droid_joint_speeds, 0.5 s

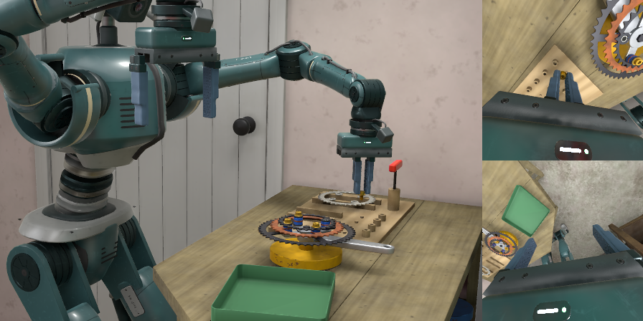R joints 146 57 -128 83 -63 106 -138, 436 -400 1206, 0 1 -100, -39 -92 0, 110. L joints 104 33 -112 77 105 -79 -18, 550 202 979, -1 0 -100, -85 -52 0, 12. Torso joints 405. Base. Camera 945 -1261 1339, -42 89 -20, 90 43 1

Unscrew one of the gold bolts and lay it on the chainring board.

[0.00, 0.00, 0.00, 0.00, 0.00, 0.00, 0.00, 0.00, -0.23, 0.05, 0.03, -0.09, -0.15, 0.13, -1.07, 0.92, 0.001, 0.000, 0.000, 0.000]
